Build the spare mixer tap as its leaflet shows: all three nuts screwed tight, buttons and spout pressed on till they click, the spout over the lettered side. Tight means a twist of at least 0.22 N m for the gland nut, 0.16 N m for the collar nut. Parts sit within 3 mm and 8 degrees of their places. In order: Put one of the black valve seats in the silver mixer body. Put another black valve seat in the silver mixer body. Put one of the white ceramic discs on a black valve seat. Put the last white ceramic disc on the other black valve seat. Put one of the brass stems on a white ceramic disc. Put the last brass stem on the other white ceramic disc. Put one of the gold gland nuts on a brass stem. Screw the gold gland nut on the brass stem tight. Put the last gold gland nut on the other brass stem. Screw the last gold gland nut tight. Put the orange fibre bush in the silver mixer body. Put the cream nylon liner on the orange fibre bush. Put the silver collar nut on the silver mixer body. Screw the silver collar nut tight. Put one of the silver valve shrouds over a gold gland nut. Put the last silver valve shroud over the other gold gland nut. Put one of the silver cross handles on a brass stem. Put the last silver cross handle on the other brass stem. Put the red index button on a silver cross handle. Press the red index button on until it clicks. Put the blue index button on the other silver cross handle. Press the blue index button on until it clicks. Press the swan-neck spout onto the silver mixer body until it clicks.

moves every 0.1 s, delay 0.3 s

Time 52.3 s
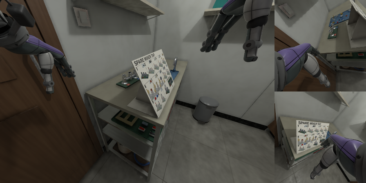C532 R551509309500600500492500600096t515488623i521606624m504606625r487607622e604481232 L437535320500600500508500400096t515512623i521394624m504394625r487393622e386522255 E496532

hold
R500498500 L500498500
R500492499e500494499 L500492500e502501505
R500485499e500486499 L500484499e504499508
R500478499501500500500e500479498 L500478499e505494509
R500474499e498476498 L500474500e506489508
R500472500e497476498 L500472500501500500500e507486507
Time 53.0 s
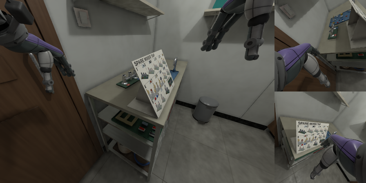C532 R551509309500600500492500600096t515488623i521606624m504606625r487607622e604481233 L437533321500600500508500400096t515512623i521394624m504394625r487393622e387525257 E496532

R500475500e497477498 L500475500e505485505
R500478500e498478498 L500478500e504485504
R500477500e499478498 L500478500e505484503
R500479500e499478498 L500479500e504484503
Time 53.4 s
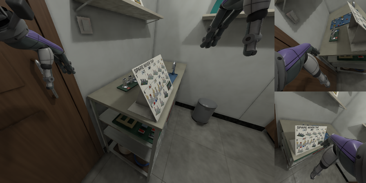C532 R551507311500600501492499600096t515488623i521606624m504606625r487607622e603481234 L436532322500600501508501400096t515512623i521394624m504394625r487393622e389529261 E496532

R500479500e499478498 L500479500e504483502
R500478500e499477497 L500478500e505482502
R500479500e499477497 L500478500e505483502
R500479500e499476497 L500479500e505483501
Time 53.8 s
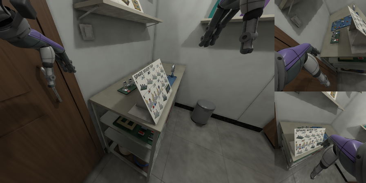C532 R551506313500600501492499600096t515488623i521606624m504606625r487607622e602481235 L436531324500600501508501400096t515512623i521394624m504394625r487393622e390531264 E496532

R500480500e499476498 L500480500e505484501
R500484501e500477498 L500485500e505487500
R500490502e500481499 L500491501499500500500e505492501
R500498502499500500500 L500499502e504500502
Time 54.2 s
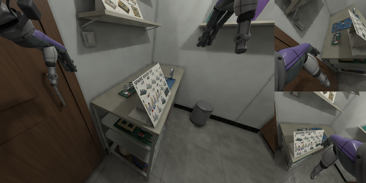C532 R551507315500600501492499600096t515488623i521606624m504606625r487607622e601481237 L436532327500600501508501400096t515512623i521394624m504394625r487393622e392534268 E496532

hold
hold
hold
hold
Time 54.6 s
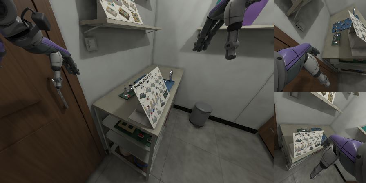C532 R550511318500600500492500600096t515488623i521606624m504606625r487607622e601480239 L436536330500600500508500400096t515512623i521394624m504394625r487393622e393537270 E496532

hold
R498500500500501503500
R495501499499504509500e502500496
R491500497497507517500e502500492
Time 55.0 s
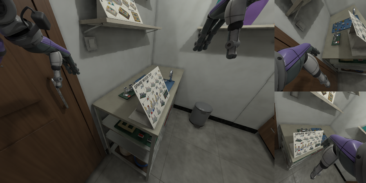C532 R550510318500600500492500600096t515488623i521606624m504606625r487607622e601480239 L436535329500600500508500400096t515512623i521394624m504394625r487393622e394537270 E496532

R486498496496511525500e503501489
R483495496494516533500e505503486
R482489498492521541500e507504483
R484481501489525550500e508505480
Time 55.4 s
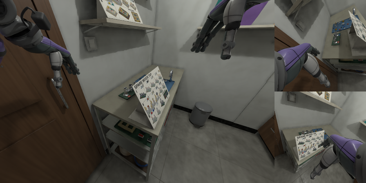C532 R547510317483599498499502600096t515488623i521606624m504606625r487607622e602480237 L436535329500600500508500400096t515512623i521394624m504394625r487393622e394537270 E496532

R490472505487529557500e509507478
R501464510484532561500e509509477
R515458515482534566500e509510476
R533455520480536571500e509512475
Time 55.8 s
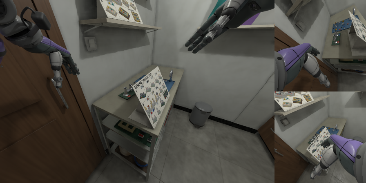C532 R538504317428570501523523595096t515488623i521606624m504606625r487607622e604482231 L436535330500600500508500400096t515512623i521394624m504394625r487393622e394537270 E496532

R552458522478536574500e509514476
R567469522478533574500e509515478
R578481519479532574500
R585497514480530572500
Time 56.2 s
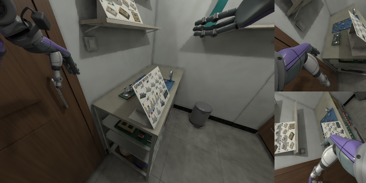C532 R546483326408488537518570569096t515488623i521606624m504606625r487607622e608486221 L436535330500600500508500400096t515512623i521394624m504394625r487393622e394537270 E496532

R583511508482527566500
R579523503484525562500
R568530498487523555500
R553532495490519546500
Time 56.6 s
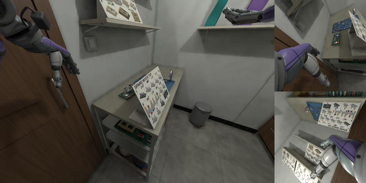C532 R581476334477441577461578549096t515488623i521606624m504606625r487607622e612492213 L436535329500600500508500400096t515512623i521394624m504394625r487393622e394537270 E496532

R539529494492514536500
R526522495494510525500
R514513497497506514500
R505505499499503505500
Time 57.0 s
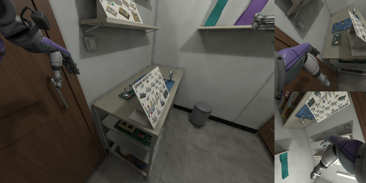C532 R610489334541463583429545554096t515488623i521606624m504606625r487607622e614498207 L436535329500600500508500400096t515512623i521394624m504394625r487393622e393537270 E496532

hold
hold
hold
hold
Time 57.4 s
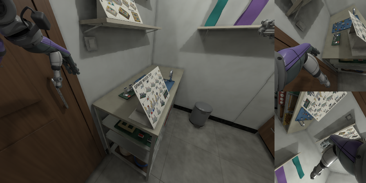C532 R616494332552474581426534558096t515488623i521606624m504606625r487607622e614500206 L436535329500600500508500400096t515512623i521394624m504394625r487393622e394537270 E496532

R500500500
R505505498499502505500
R515516495496506516500
R528534490493513531500e503509494
R536553483491519545500e506517492
R535572475488524556500e507521490
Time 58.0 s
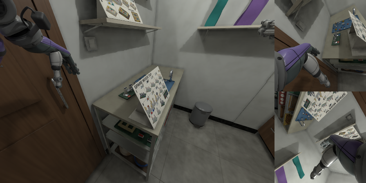C532 R616495332554476581426533559096t515488623i521606624m504606625r487607622e614499206 L436535329500600500508500400096t515512623i521394624m504394625r487393622e394537270 E496532

R527587467485529564500e506521490
R510595461482532567500e506522491
R492593458480532565500e506523492
R478582458479530559500e505520494
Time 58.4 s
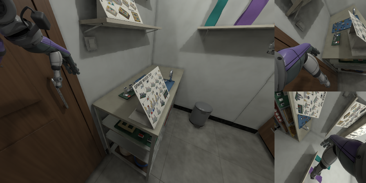C532 R630517325572524565433498575096t515488623i521606624m504606625r487607622e616505202 L436535329500600500508500400096t515512623i521394624m504394625r487393622e394537270 E496532

R470566461480526550500e504518496
R470546469483520538500e503514497
R477529479487513525500e502510499
R488512490493506511500e501505501
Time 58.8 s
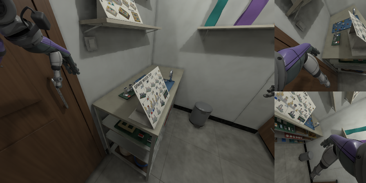C532 R627557307536591522486482597096t515488623i521606624m504606625r487607622e618515199 L436535330500600500508500400096t515512623i521394624m504394625r487393622e393537270 E496532

Re501502501
hold
R501500501500499500500
hold
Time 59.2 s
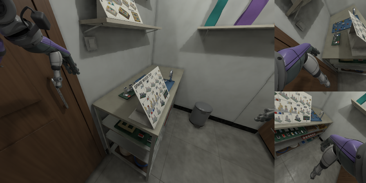C532 R617571296500600500510500599096t515488623i521606624m504606625r487607622e619519198 L436535329500600500508500400096t515512623i521394624m504394625r487393622e394537270 E496532

hold
B500499501
B500497502
B500496504
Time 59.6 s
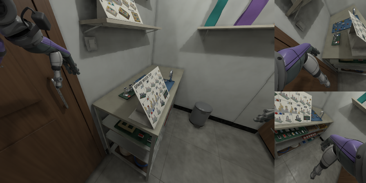C532 R617571296500600500510500600096t515488623i521606624m504606625r487607622e619519198 L436535330500600500508500400096t515512623i521394624m504394625r487393622e394537270 E496532

L501500500 B499494505
B499493506
B499492507
B500491509
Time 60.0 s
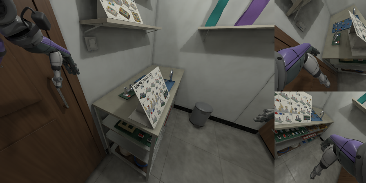C532 R617571296500600500509500600096t515488623i521606624m504606625r487607622e620519198 L436535330500600500508500400096t515512623i521394624m504394625r487393622e394537270 E496532

R500500500 B500490510
B499488511
B499487512
B499485513
